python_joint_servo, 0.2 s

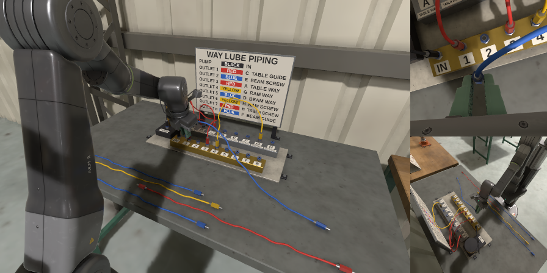R joints -18 30 86 -1 41 30, 614 112 921, 37 11 -92, -15 -97 -17, 13. Torso joints 350. Base. Camera 27 -307 1356, 74 42 -53, 49 -87 0
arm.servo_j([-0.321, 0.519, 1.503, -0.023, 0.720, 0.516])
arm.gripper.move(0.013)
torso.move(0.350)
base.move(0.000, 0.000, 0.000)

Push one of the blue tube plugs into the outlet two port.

arm.servo_j([-0.335, 0.535, 1.559, -0.179, 0.577, 0.530])
arm.gripper.move(0.000)
